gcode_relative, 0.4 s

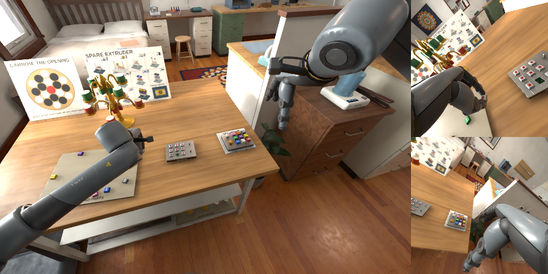R 493 -154 1142, 0 0 -100, 100 0 0, 96, tips 17 -13 122, 29 106 123, 6 107 125, -18 107 121. L 549 297 881, 4 0 -100, -95 -31 -4, 1, tips 16 -34 123, 24 -58 125, 6 -44 72, -13 -40 64. Camera 130 6 1404, 69 5 -72, 7 -100 0

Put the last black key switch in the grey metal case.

T2 G91 G1 X18.9 Y-89.6 Z-4.1 A0.0 B-0.1 C10.6 S0.0
